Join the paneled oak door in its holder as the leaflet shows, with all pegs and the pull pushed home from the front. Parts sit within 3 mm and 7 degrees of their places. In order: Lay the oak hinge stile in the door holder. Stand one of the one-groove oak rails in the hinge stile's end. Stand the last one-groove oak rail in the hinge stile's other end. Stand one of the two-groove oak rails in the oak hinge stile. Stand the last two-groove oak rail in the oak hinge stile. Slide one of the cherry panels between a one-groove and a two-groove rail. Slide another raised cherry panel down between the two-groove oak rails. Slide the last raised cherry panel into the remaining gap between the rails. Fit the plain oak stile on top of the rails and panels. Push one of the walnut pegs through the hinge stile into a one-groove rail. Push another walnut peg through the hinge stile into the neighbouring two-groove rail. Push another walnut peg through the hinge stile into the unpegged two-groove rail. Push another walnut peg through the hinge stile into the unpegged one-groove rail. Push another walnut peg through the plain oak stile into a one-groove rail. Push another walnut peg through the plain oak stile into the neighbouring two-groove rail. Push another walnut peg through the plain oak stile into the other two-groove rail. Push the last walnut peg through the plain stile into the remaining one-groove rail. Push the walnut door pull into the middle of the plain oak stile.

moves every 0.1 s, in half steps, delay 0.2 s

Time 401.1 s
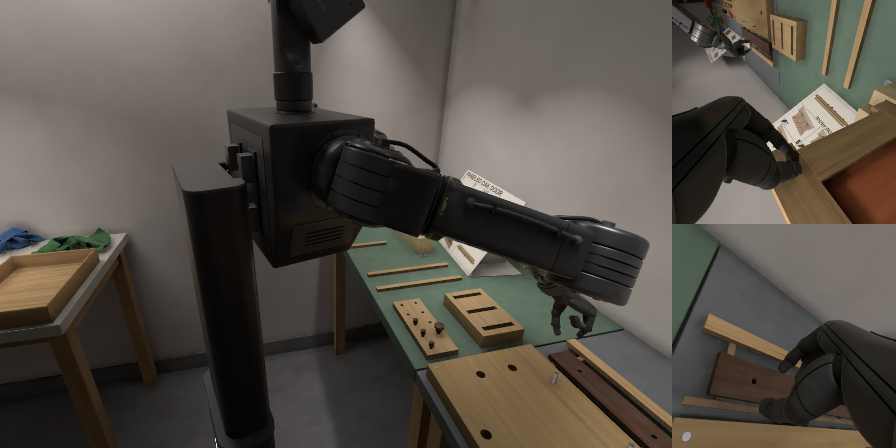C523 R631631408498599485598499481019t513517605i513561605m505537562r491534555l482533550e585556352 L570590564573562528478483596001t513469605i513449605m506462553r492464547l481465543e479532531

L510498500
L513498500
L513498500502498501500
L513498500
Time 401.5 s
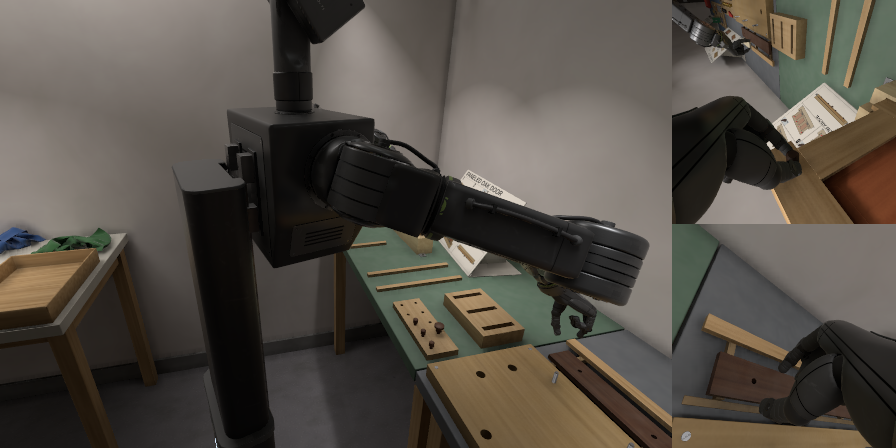C523 R631631408498599485598499481019t513517605i513561605m505537562r491534555l482533550e585556352 L572590564573562528478483596001t513469605i513449605m506462553r492464547l481465543e481533531

L513498500
L513498500
L510498500
L506498499500498500500
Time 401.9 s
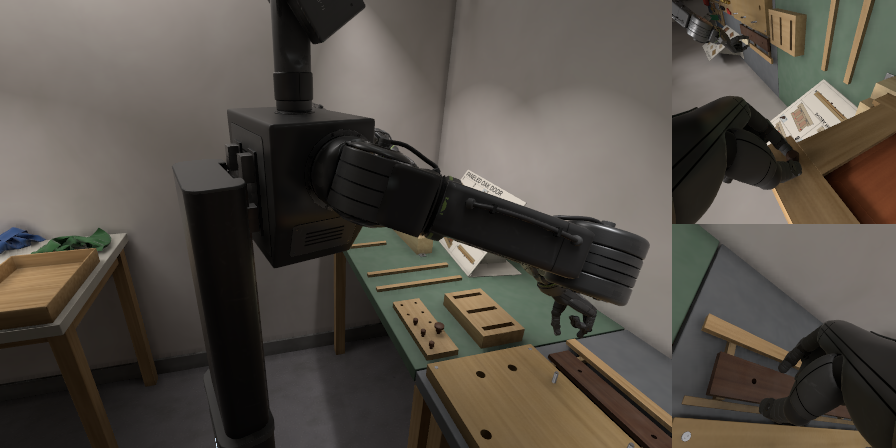C523 R631631408498599485598499481019t513517605i513561605m505537562r491534555l482533550e585556352 L574590565573562529477482596001t513469605i513449605m506462553r492464547l481465543e484534530

hold
hold
L497498498500500500500
hold
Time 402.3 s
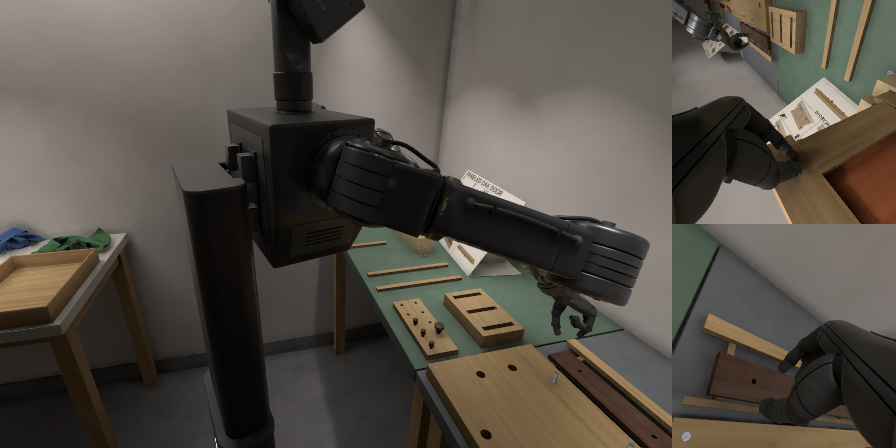C523 R631631407498599486598499481019t513517605i513561605m505537562r491534555l482533550e585556352 L575590565573562529477483596001t513469605i513449605m506462553r492464547l481465543e485534530

hold
Lt501491497i501510497
L495498496t500497499i500503499
Lt500501500i500499500
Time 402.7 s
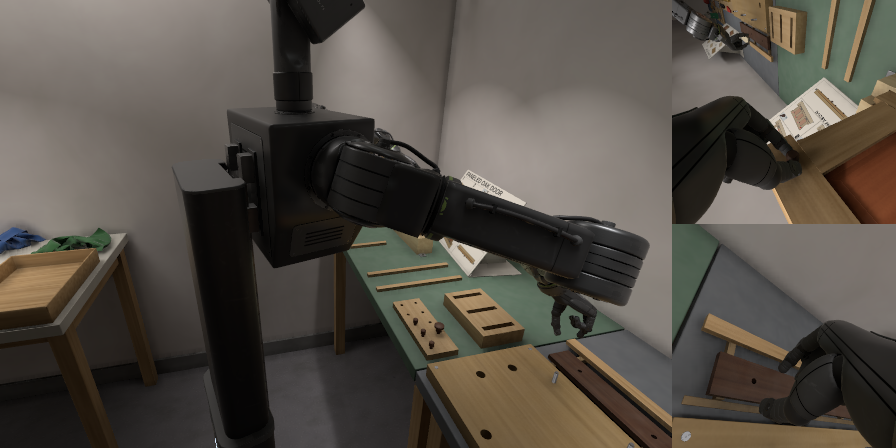C523 R631631407498599485598499481019t513517605i513561605m505537562r491534555l482533550e585556352 L575590565573562529477483596001t513469605i513449605m506462553r492464547l481465543e485534530

Lt500501500i500499500
Lt500502500i500498500
Lt500502500i500498500
L498498496t500508500i500495500m500500501r500501501l500500501
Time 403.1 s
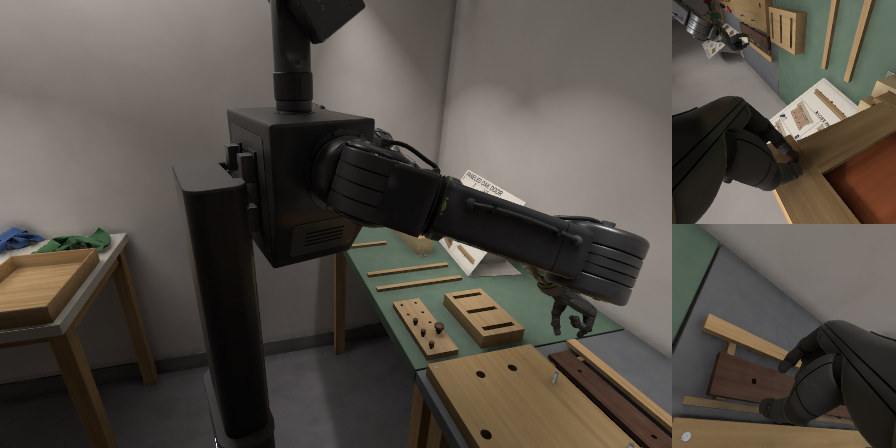C523 R631631408498599485598499481019t513517605i513561605m505537562r491534555l482533550e585556352 L575590565573562529477483596004t513471605i513447606m506462553r492464547l481465543e485534530

Lt500515500i500490500m500501504
Lt500517499m500500505r500500504l501502504
Lt500514499i500495500m500500505r500501504l500501503
Lt500509499m499500505r500501506l501501505
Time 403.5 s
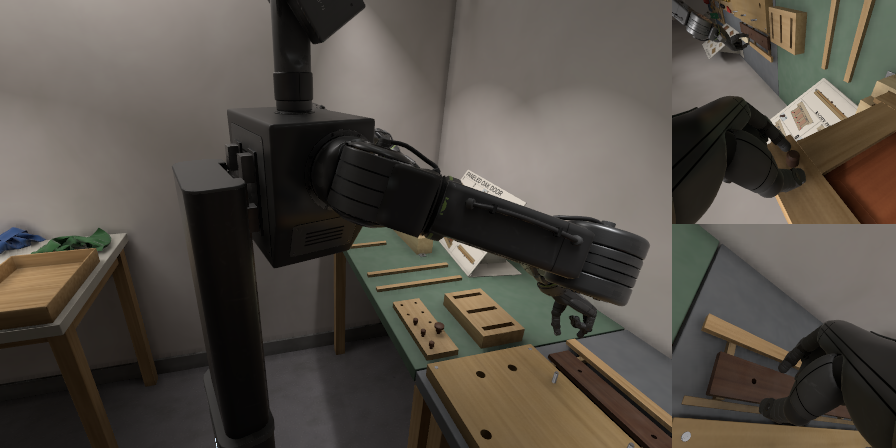C523 R631631408498599485598499481019t513517605i513561605m505537562r491534555l482533550e585556352 L575590565573562529477483596020t513483605i513438606m506463556r492465548l481466544e485534530

Lt500501500
L495498496t500496501m500501503r500501504l501501503
L494498495t500494501r500500502l500500501
L488498493m500500501l500500501
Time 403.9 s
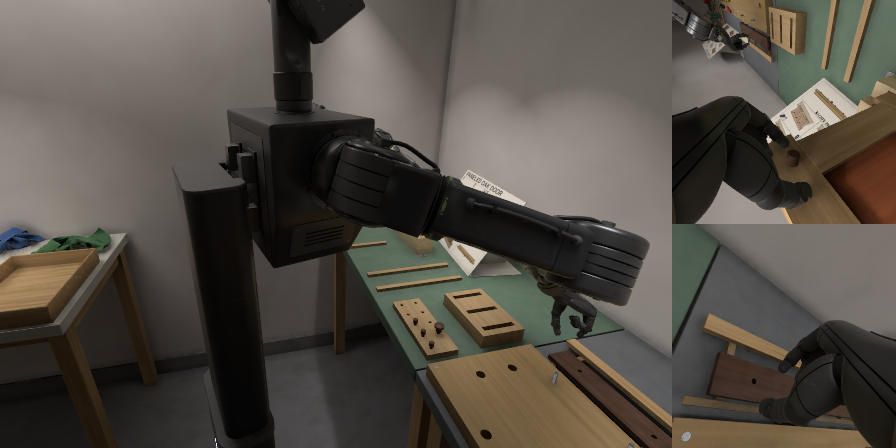C523 R631631408498599485598499481019t513517605i513561605m505537562r491534555l482533550e585556352 L575590565573562529477483596026t513489604i513437606m505463561r492466554l482467549e485534530

L480498493l500500501
L470490490
L463478490
L466456489
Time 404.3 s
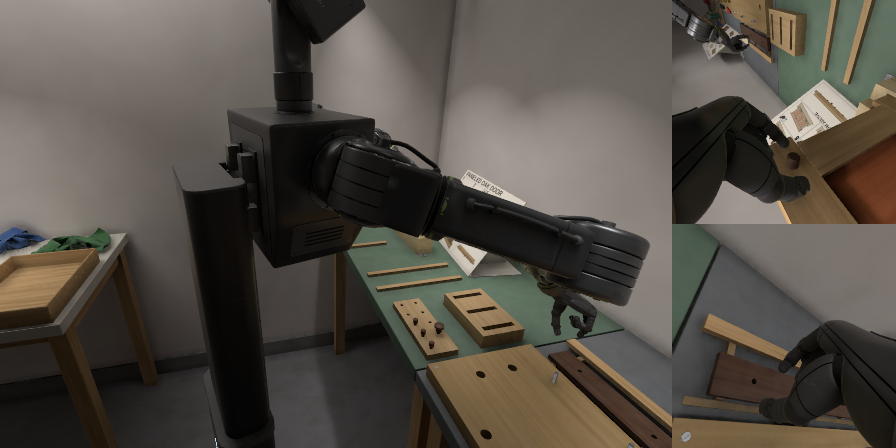C523 R631631408498599485598499481019t513517605i513561605m505537562r491534555l482533550e585556352 L572590564572562529477482596022t513485605i513437606m505463562r492466555l482467550e481533531

L474432491
L488424493
L494430495
L498450496
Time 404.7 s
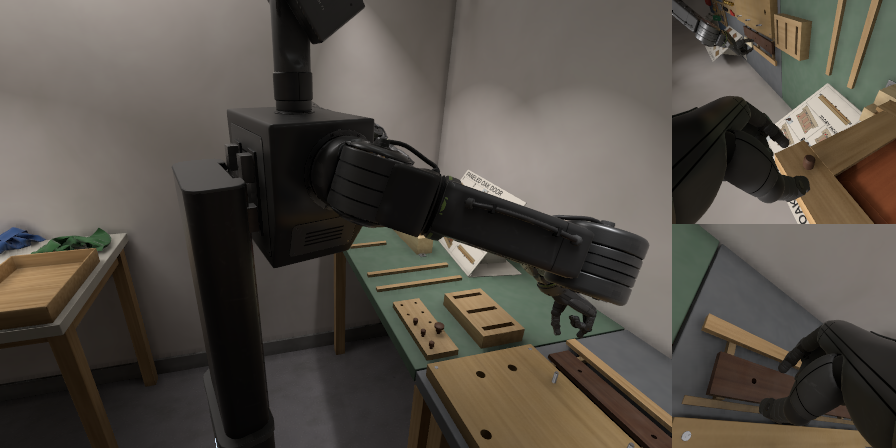C523 R630631408498599485598499481019t513517605i513561605m505537562r491534555l482533550e585556352 L568581563573562529476482596022t513485605i513437606m505463562r492466555l482467550e474527532

hold
hold
hold
hold
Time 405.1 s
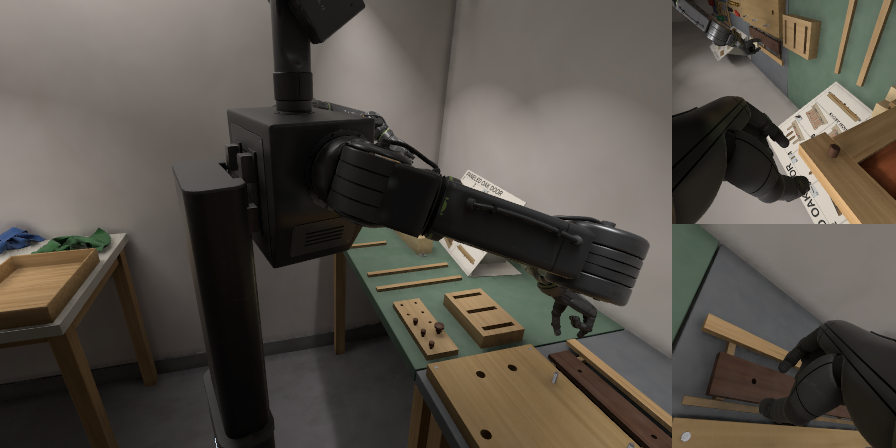C523 R631631408498599485598499481019t513517605i513561605m505537562r491534555l482533550e585556352 L568575563572563529477483596022t513485605i513437606m505463562r492466555l482467550e473525532

B500501500
B503509501
B507521503
B510529504
B509529504
